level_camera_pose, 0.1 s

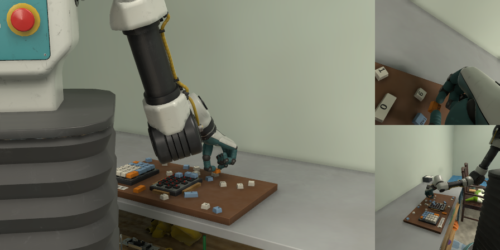R 84 442 1323, 0 100 0, 79 0 62, 4, tips 18 32 106, 19 59 107, 6 44 72, -9 41 64, -21 39 58. Base. Camera 485, 0 22 97, 100 1 0
R521611581500600500579500562004t500500500i500500500m500500500r500500500l500500500 B500500500

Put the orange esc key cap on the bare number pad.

R515608581500600500551500586003i500499500m500500501l500500501
